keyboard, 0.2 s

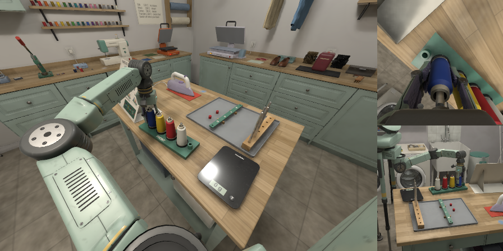R -196 397 539, 0 100 0, 100 0 7, 43. Base. Head -24 40. Camera 1354, 0 64 77, 100 0 0

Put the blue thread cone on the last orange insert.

> f1 z12
